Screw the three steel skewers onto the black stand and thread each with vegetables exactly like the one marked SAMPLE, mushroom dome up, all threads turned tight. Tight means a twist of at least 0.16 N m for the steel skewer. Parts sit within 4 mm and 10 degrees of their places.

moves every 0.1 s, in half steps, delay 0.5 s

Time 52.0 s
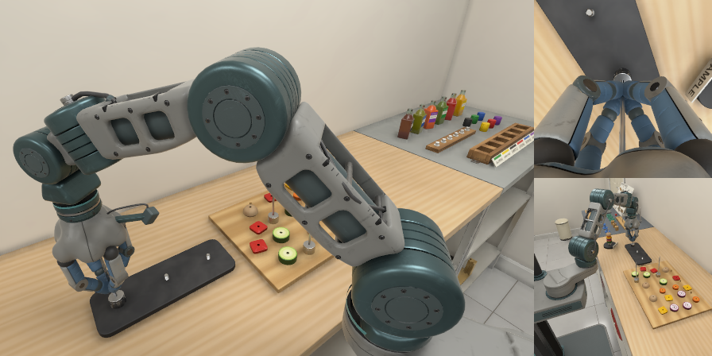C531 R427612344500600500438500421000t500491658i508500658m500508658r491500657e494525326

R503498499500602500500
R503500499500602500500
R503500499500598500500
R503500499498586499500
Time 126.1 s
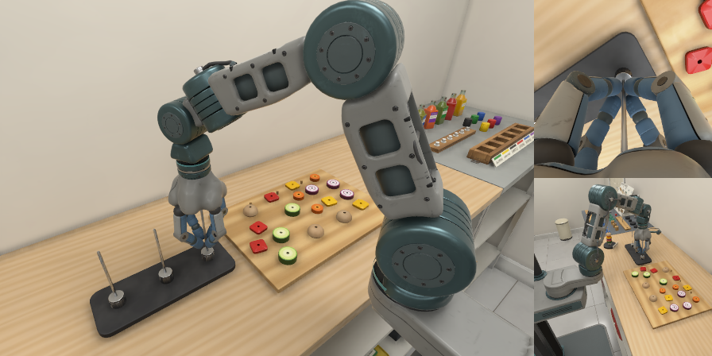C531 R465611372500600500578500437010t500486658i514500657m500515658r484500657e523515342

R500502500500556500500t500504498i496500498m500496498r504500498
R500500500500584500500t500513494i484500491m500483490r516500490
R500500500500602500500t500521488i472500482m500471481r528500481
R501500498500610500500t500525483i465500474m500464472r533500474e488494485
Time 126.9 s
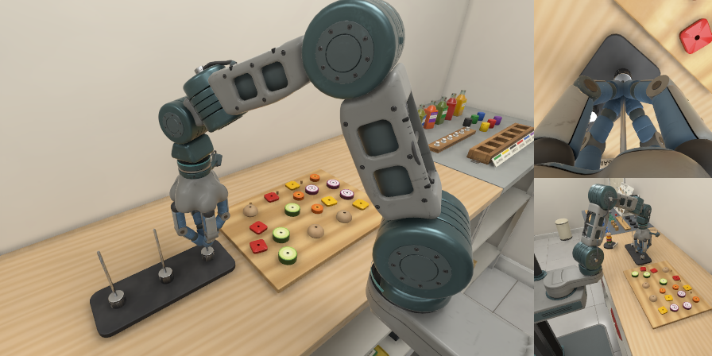C531 R465611372500600500542500409000t500491658i509500657m500510658r490500657e523514342

R498498499500612500500
R498498499500612500500
R498498499500612500500
R498498499500612500500
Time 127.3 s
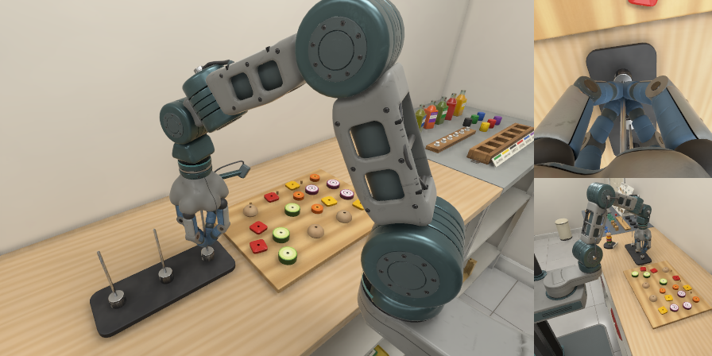C531 R466611372500600500461500408000t500492657i508500657m500509658r491500657e521513339

R498498499500612500500
R498498499500612500500
R498498499500612500500
R500498500500612500500
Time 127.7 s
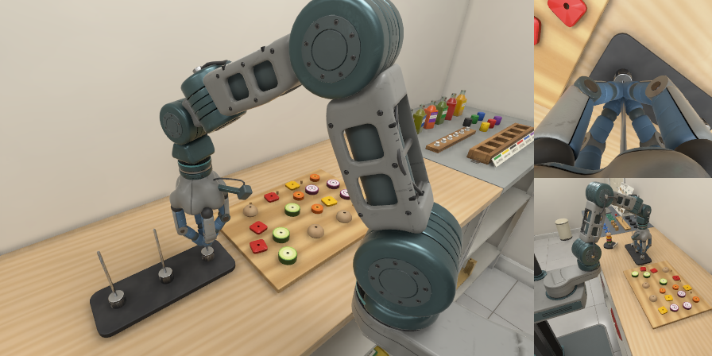C531 R466611372500600500406500466000t500492657i508500657m500509658r491500657e519513337

R500498500500612500500
R500498500500612500500
R500498500500612500500r531501477
R500498500500612500500
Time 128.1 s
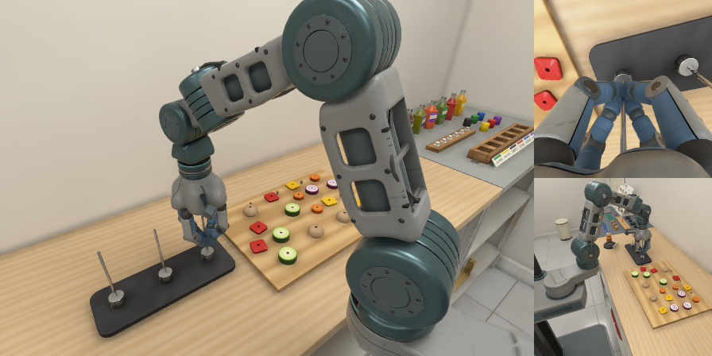C531 R465611372500600500412500547000t500492657i508500657m500509658r491500657e518513334

R500498500500612500500
R500500500500612500500
R500500500500612500500
R500498500500612500500
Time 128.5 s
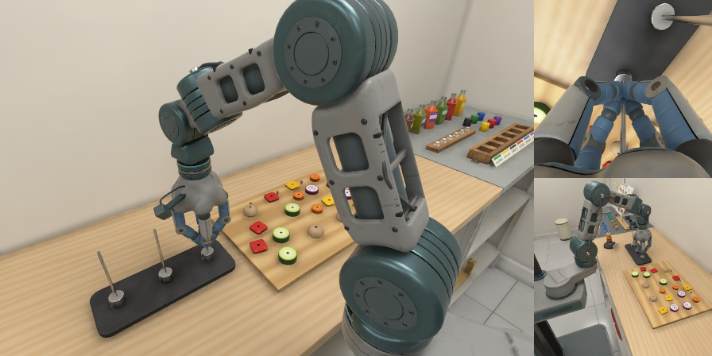C531 R465611372500600500476500597000t500492657i508500657m500509658r491500657e516513331

R500498500500610500500
R501500498502610501500
R501500498502610501500
R501498498500594500500i467501476m500464472r530501478
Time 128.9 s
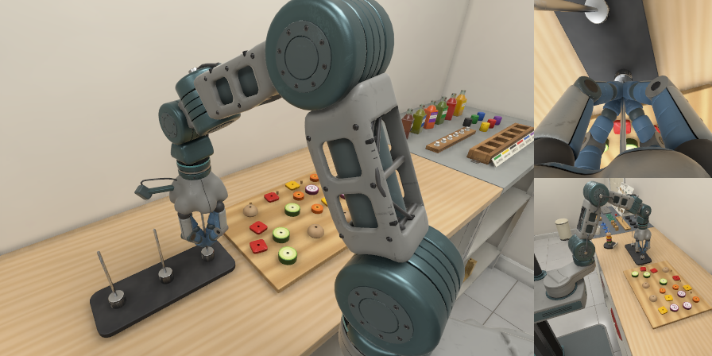C531 R465611372500600500556500583000t500492657i508500657m500509658r491500657e514514329

R501498498498568499500t500519488i474501482m500472480r524501484
R501498498500512500500t500507496i491500495m500490494r508500495
R501498498500458500500t500499500i501500500m500501500r499500500
R501500498500418500500t500497500i503500500m500503500r497500500
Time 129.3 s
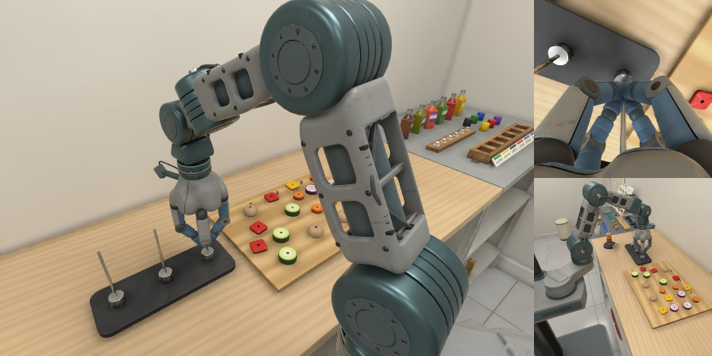C531 R465611372500600500599500516000t500492657i508500657m500509658r491500657e512514327

R500500500500396500500t500495500i504500500m500505500r495500500
R500500500500388500500t500490499i510500499m500510499r489500500
R500500500500388500500t500491500i510500499m500508499r492500500
R502500501500388500500t500495500i506500500m500505499r495500500
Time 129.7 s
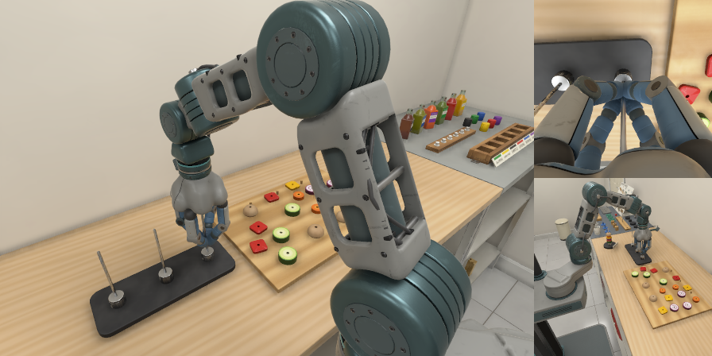C531 R465611372500600500599500485000t500491657i509500657m500510658r490500657e512515326

R502500501500388500500m500501500
R500500500500390500500
R500500500500390500500i499500500
R500500500500388500500
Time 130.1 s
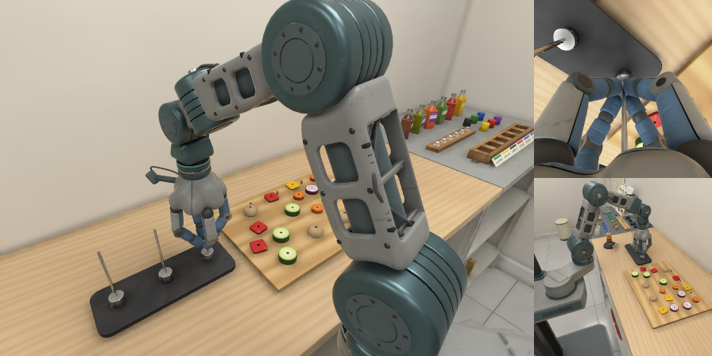C531 R465611372500600500582500557014t500484657i516500657m500517658r483500657e513514328

R500500500498388499500e504500508
R500498500498388499500
R500500500500388500500
R502500501500388500500
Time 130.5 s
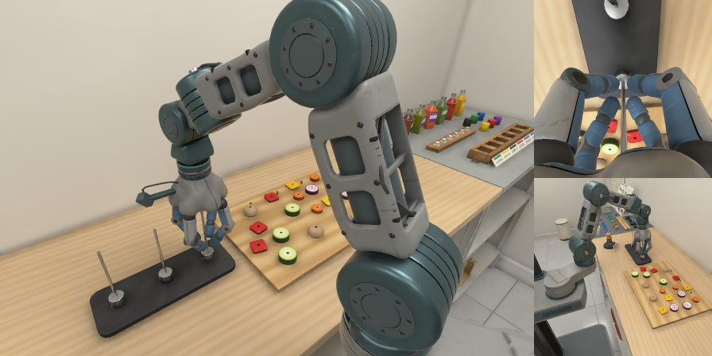C531 R465611372500600501513500599020t500481657i520500657m500520658r480500657e514513330

R502500501500390500500
R500500500500390500500
R500500500500388500500
R500498500500388500500
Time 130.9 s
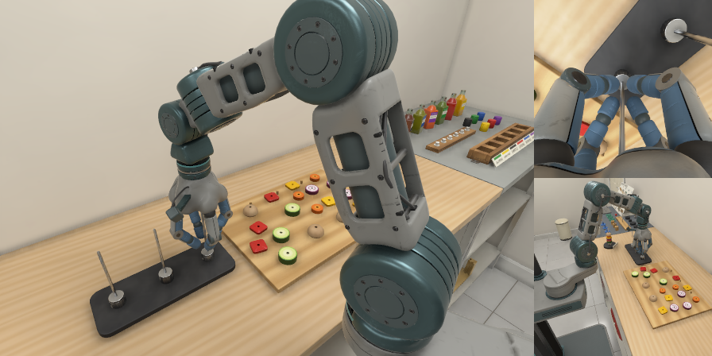C531 R465611372500600500435500576020t500481657i520500657m500520658r480500657e516513332

R500500500500388500500
R500500500500388500500
R500500500500390500500
R500500500500390500500
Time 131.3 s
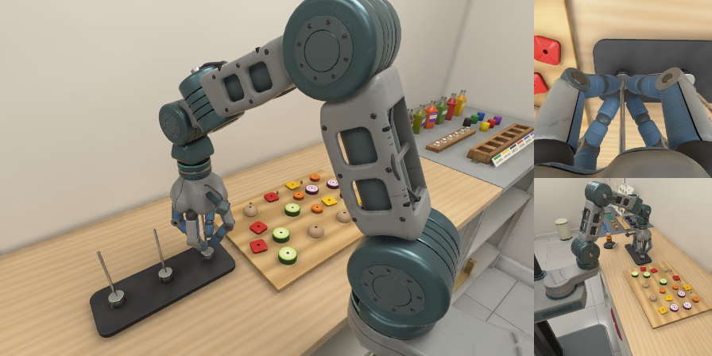C531 R465611372500600500400500504020t500481657i520500657m500520658r480500657e518513335

R500500500500388500500
R500500500500388500500
R500500500500388500500
R500500500500388500500
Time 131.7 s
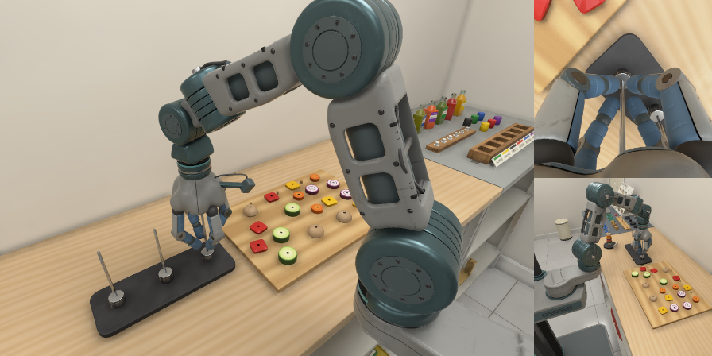C531 R465611372500600500430500428020t500481657i520500657m500520658r480500657e520513337

R499498502499392502500t500505500i495500500m500495500r504500500
R502498501499408502500
R502500501500428500500t500505500m500495500r504500500
R500500500500460500500t500505500i495500500m500495500r505500500
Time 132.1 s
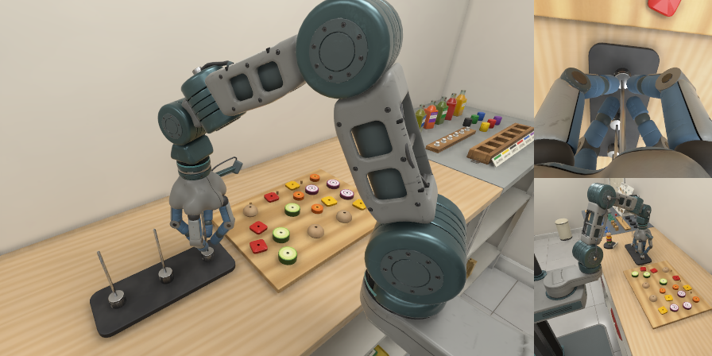C531 R465611372500600500506500400020t500481657i520500657m500520658r480500657e521514340

R500500500500486500500t500505500i495500500m500495500
R500500500t500505500i495500500m500495500r505500500
Rt500505500i495500500m500494500r505500500
R500500500500506500500t500501500i494500500m500494500r505500500
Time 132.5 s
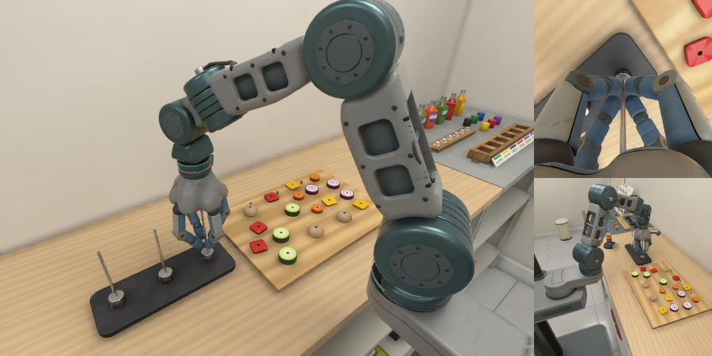C531 R466611372500600500572500430012t500485657i516500657m500516658r483500657e523514342

R500500500500528500500t500500499i498500499m500498499r506500499
R501500498500556500500t500506497i493500496m500491495r508500496
R500500500500584500500t500516492i479500487m500478487r519500488
R500500500500602500500t500523486i468500477m500468477r529500479
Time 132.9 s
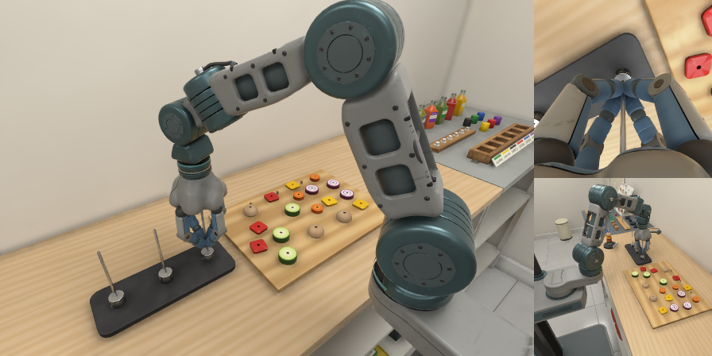C531 R465611372500600500580500440004t500489658i512500658m500512658r487500658e523515342

R500500500500610500500t500525484i465500473m500464473r532500475
R500500500500612500500
R500498500500612500500
R500498500500612500500r531500476
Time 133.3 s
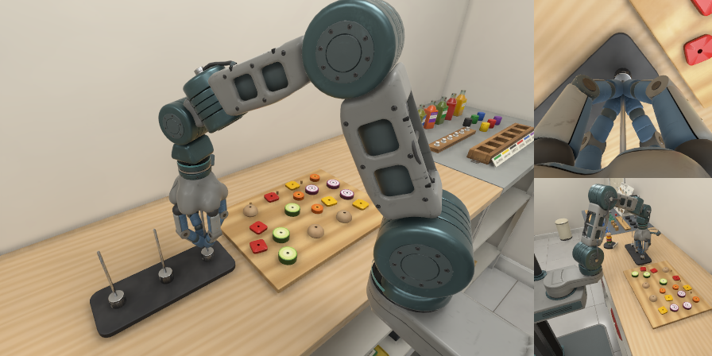C531 R465611372500600500559500419001t500490658i510500658m500510658r490500658e523514342

R500498500500612500500
R500498500500612500500e485498482
R500498500500612500500
R499498497500612500500
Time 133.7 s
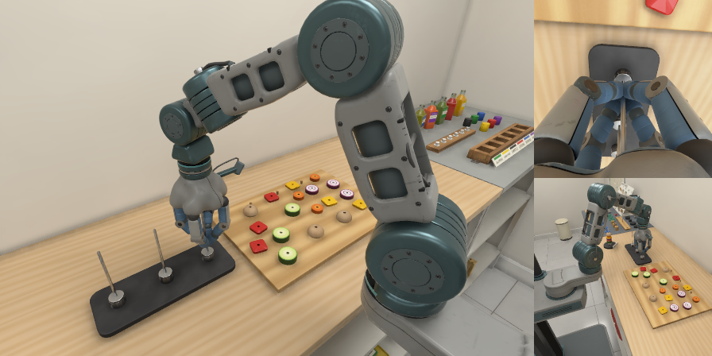C531 R465611372500600500482500402000t500492658i509500657m500509658r491500657e522514340

R500498500500612500500
R500498500500612500500
R500498500500612500500
R500498500500612500500
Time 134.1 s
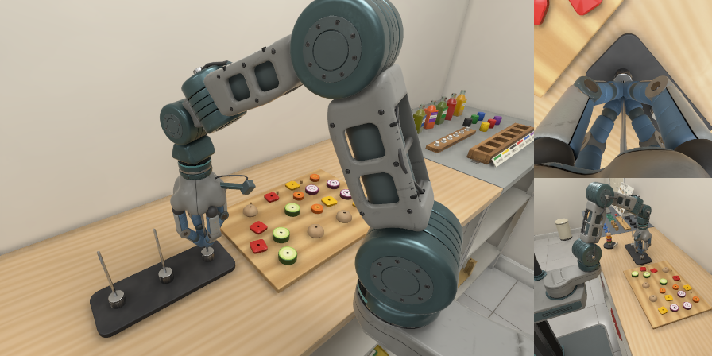C531 R465611372500600500415500448000t500492658i509500657m500509658r491500657e520513337

R500498500500612500500
R500498500500612500500
R500498500500612500500
R500498500500612500500i466500473m501465473r531500477
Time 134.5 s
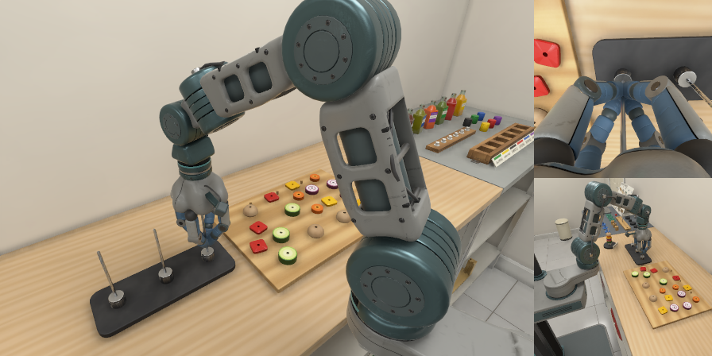C531 R465611372500600500404500528000t500492658i509500657m500509658r491500657e518513334

R500498500500612500500m501465473
R500500500500612500500m501465473
R500500500500612500500m501465473
R500498500500612500500m501465473
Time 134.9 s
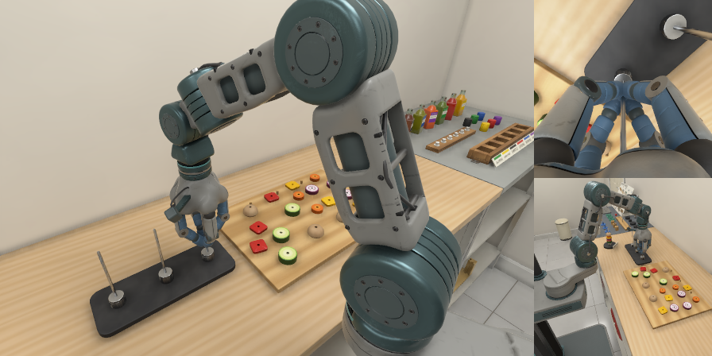C531 R465612372500600500456500590000t500492658i509500657m500509658r491500657e516513332

R500498500500612500500t501524484m502465473
R500498500502612501500t501524484m502465473
R500498500502612501500t501524484m502465473
R500500500500608500500t501524484m502465473
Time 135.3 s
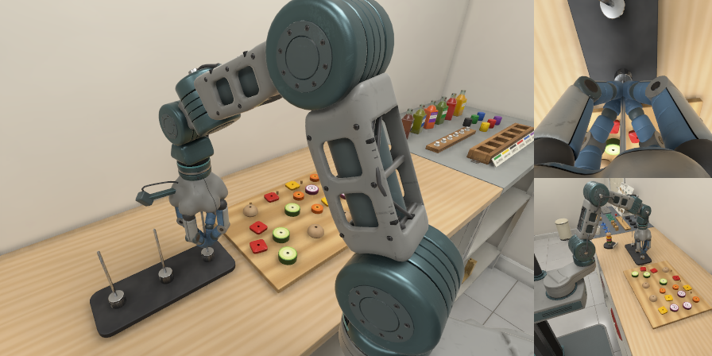C531 R465612372500600500537500593000t500492658i509500657m500509658r491500657e514514330

R500500500500592500500t501524484m502465473r530501477
R501498498500568500500t501518488i473500481m502473481r524500484
R501498498500514500500t500506497i490500495m501490495r509500496
R500498500500458500500t500499500i501500500m500501500r499500500
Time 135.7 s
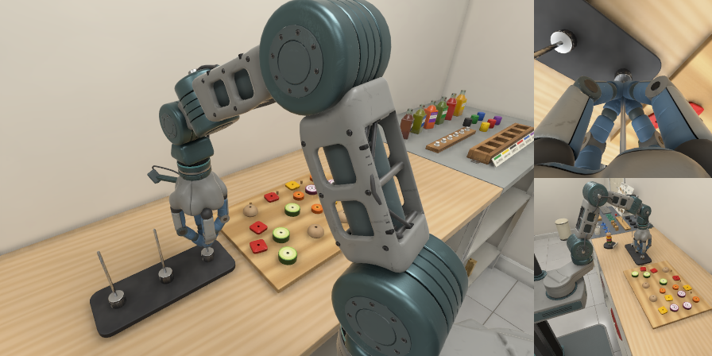C531 R465612372500600500594500535000t500492658i509500657m500509658r491500657e512514327

R500500500500418500500t500497500i503500500m500503500r497500500
R500500500500398500500t500495499i505500499m500505499r495500499
R500500500500390500500t500490499i510500499m500511498r489500499
R500500500500388500500r492500500
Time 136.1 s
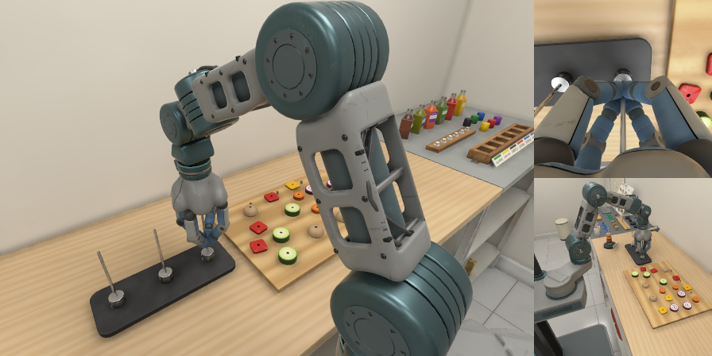C531 R465612372500600500597500477000t500491657i509500657m500509658r491500657e511515326

R500500500500388500500t500495500i505500500m500506499
R500500500500388500500m500501500
R502500501500388500500
R502500501498388499500
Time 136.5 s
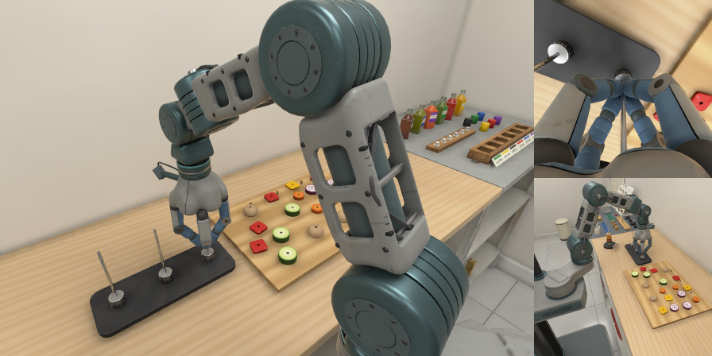C531 R465611372500600500593500538007t500487657i513500657m500513658r487500657e512514327

R500500500498388499500
R500500500500388500500
R500500500500388500500
R500500500500390500500
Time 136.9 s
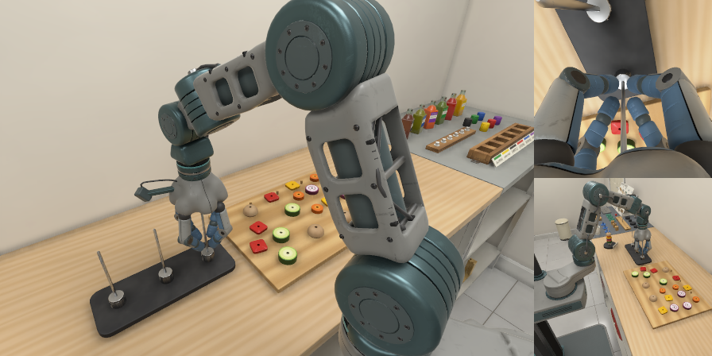C531 R465612372500600501534499594021t500480657i520500657m500520657r480500657e514514329

R500500500500390500500
R500498500500388500500
R500498500500388500500
R500500500500388500500
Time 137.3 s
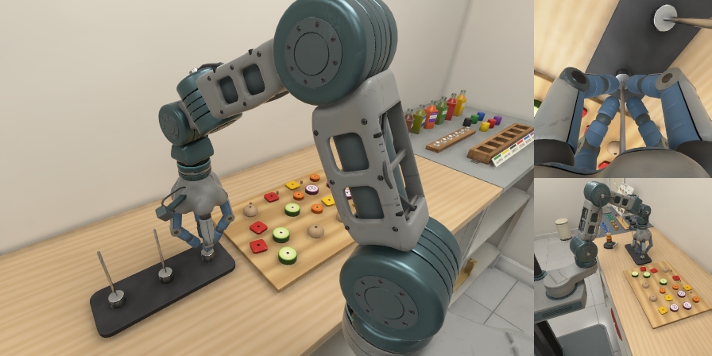C531 R465612372500600501453500588021t500480657i520500657m500520657r480500657e516513332

R500500500500388500500
R500500500500390500500
R500500500500390500500
R500500500500388500500
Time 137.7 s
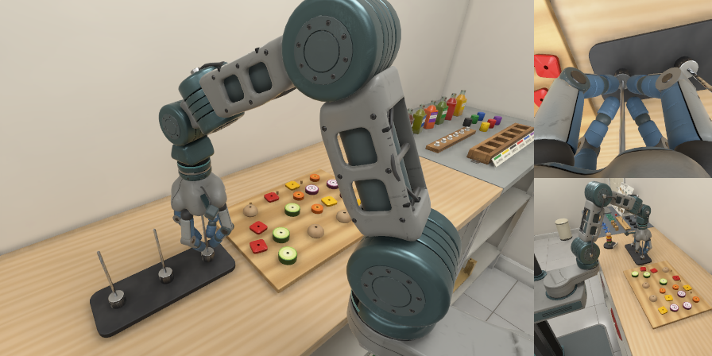C531 R465611372500600500403500524021t500480657i520500657m500520657r480500657e518513334

R500500500500388500500
R502500501500388500500
R502500501500388500500
R500500500500390500500
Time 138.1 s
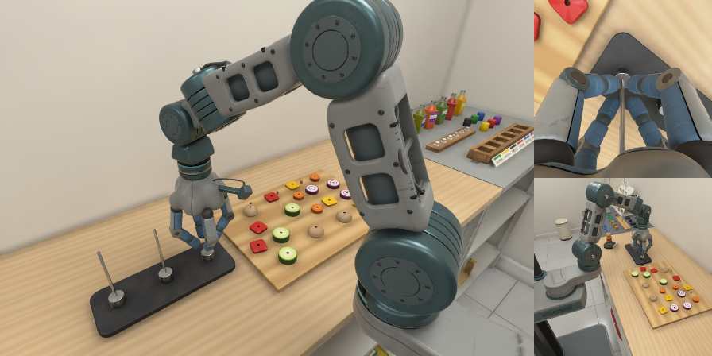C531 R465612372500600500417500445021t500480657i520500657m500520657r480500657e520513337

R500500500500390500500
R500500500500392500500t500504500i496500500m500496500r505500500
R500500500500406500500
R500500500500428500500t500504500i495500500m500496500r505500500
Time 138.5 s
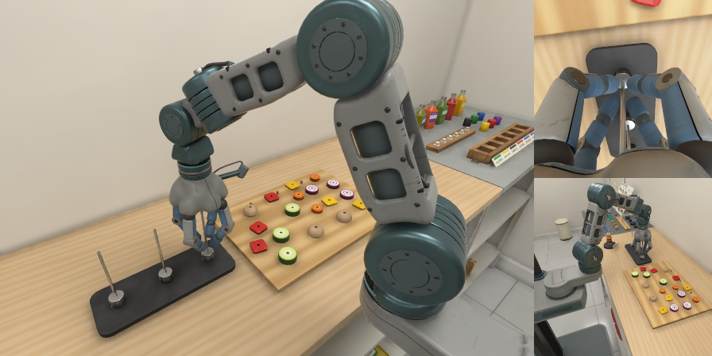C531 R465612372500600500485500401021t500480657i520500657m500520657r480500657e521514340

R500498500500460500500t500504500i495500500m500496500r505500500
R500498500500486500500t500504500i495500500m500496500r505500500
Rt500504500i495500500m500496500r505500500
Rt500504500i495500500m500496500r505500500
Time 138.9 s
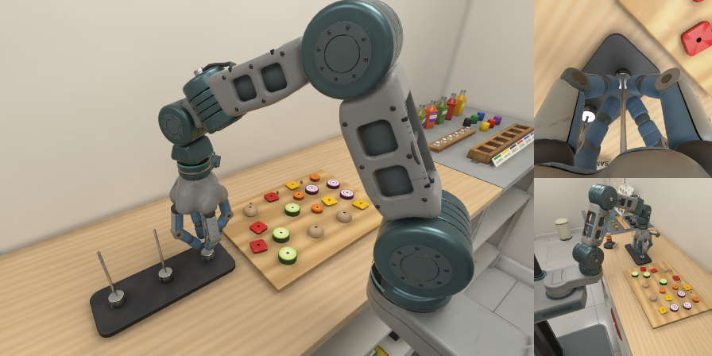C531 R465612372500600500561499421017t500482657i518500657m500518657r482500657e523515342

Rt500505500i495500500m500495500r506500500
R500500500499506502500t500505500i496500500m500495500
R500500500500528500500t500506499i499500499m500494499r503500499e496496492
R501502498500556500500t500505497i491500495m500492496r509500495
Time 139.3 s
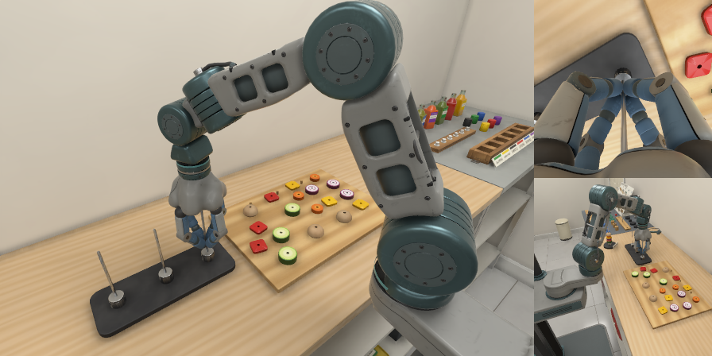C531 R465611372501600500579499439008t500487657i513500657m500514657r488500658e523515343

R501502498500582500500t500512492i479500487m500482488r522500486
R502500501500602500500t500520486i468500477m500471479r531500477
R500500500500610500500t500523484i464500473m500467475r536500473
R501500498500612500500r535500473
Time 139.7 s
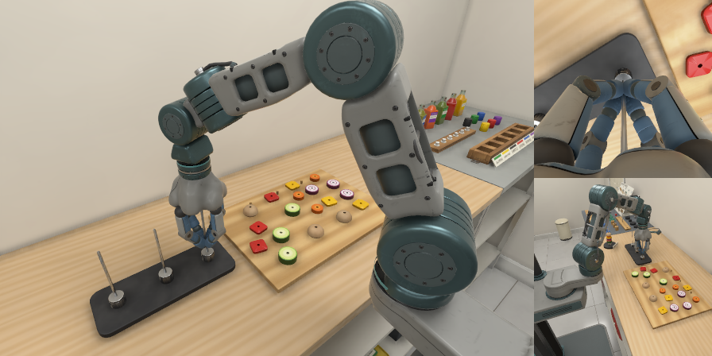C531 R465611372500600500576500435002t500490658i511500659m500511659r490500659e523515343

R501498498500612500500
R501498498501612498500
R501498498501610498500
R501498498500610500500
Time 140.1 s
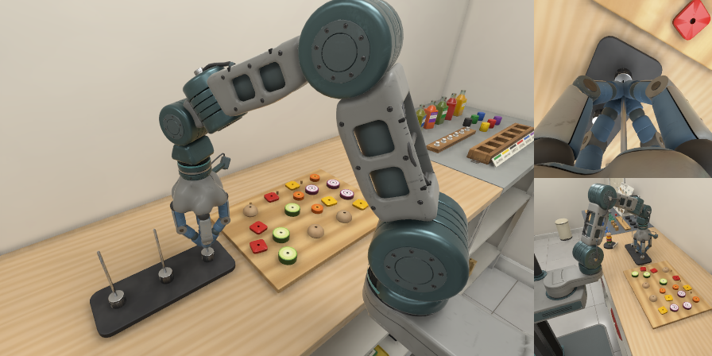C531 R465612372500600500522500402000t500492657i509500658m500509657r492500658e522514341

R501498498500612500500
R501498498500612500500
R499498497500612500500
R499498497500612500500
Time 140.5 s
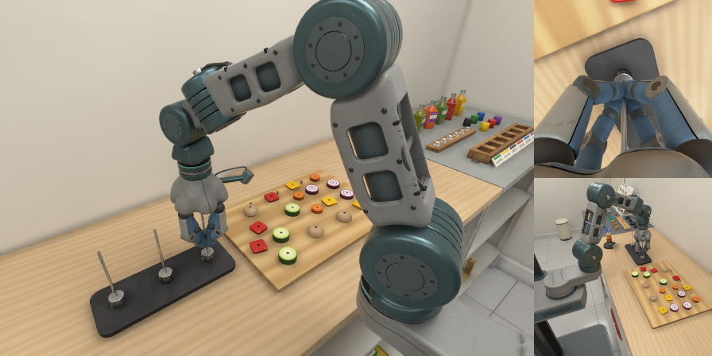C531 R465612372500600500443500418000t500492657i509500658m500509657r492500658e521513339

R499498497500612500500
R499498497500610500500
R498498499499610502500
R498498499499612502500
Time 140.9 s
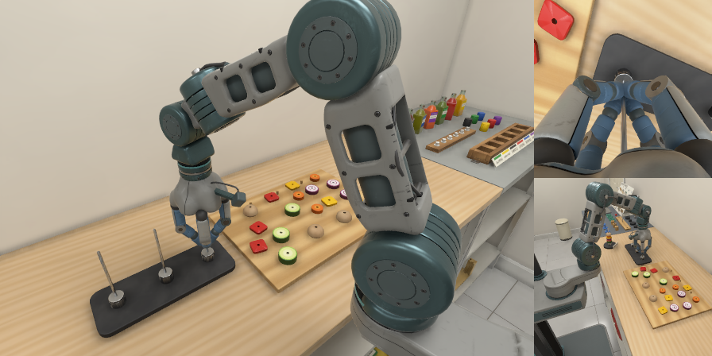C531 R466612372500600500401500487000t500492657i509500658m500509657r492500658e519513336

R498498499500612500500
R498498499500612500500
R498498499500612500500
R498498499500612500500
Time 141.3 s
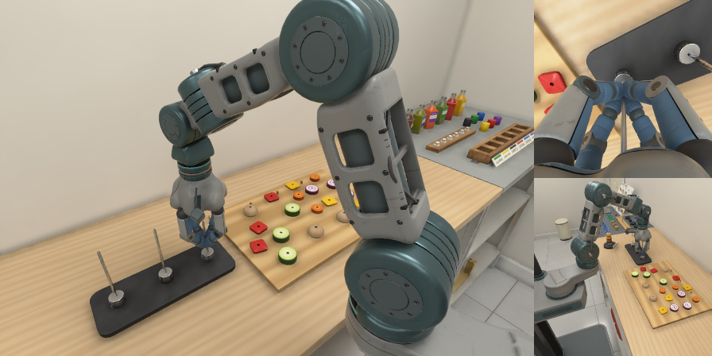C531 R466612372500600500423500564000t500492657i509500658m500509657r492500658e517513334

R498498499500610500500
R500498500502610501500
R500498500502612501500
R500498500500612500500
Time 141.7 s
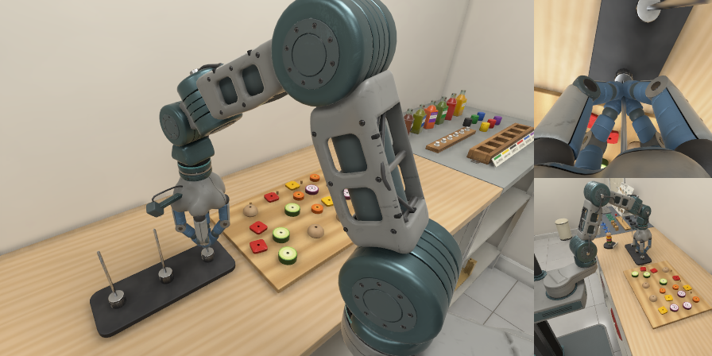C531 R466612372500600500496500600000t500492657i509500658m500509657r492500658e515513331

R500498500500612500500
R500498500500610500500
R500498500500594500500
R500498500500566500500t500516490i472499481m501475483r527499481
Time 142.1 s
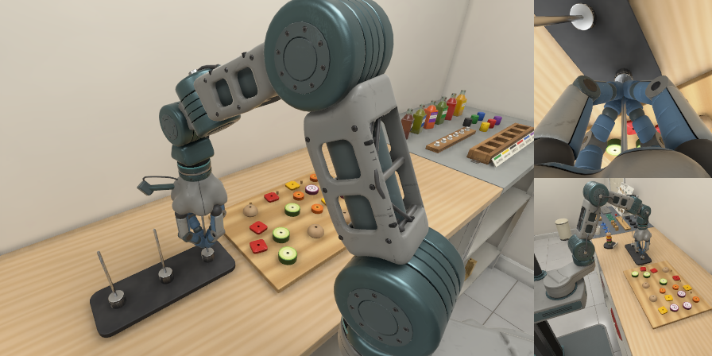C531 R465612372500600500571500570000t500492657i509500658m500509657r492500658e513514329

R500498500500512500500t500506497i490500495m500491495r510500495
R500498500502458501500t500499500i501500500m500501500r499500500
R500500500502420501500t500497500i503500500m500503500r497500500
R500500500500398500500t500495499i505500499m500505499r495500499
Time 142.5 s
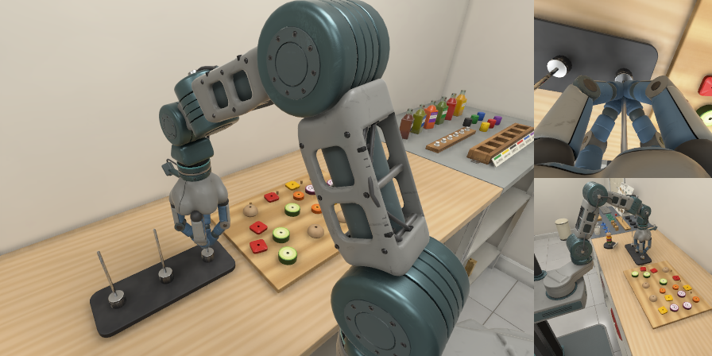C531 R465612372500600500600500497000t500492657i509500658m500509657r492500658e512514327

R502500501498390499500t500490500i510500499m500509499r489500499
R502500501500388500500i508500499m500509499e502498505
R500500500500388500500t500495501i505500500m500505501r494500500
R500500500500388500500i501500500m500501501
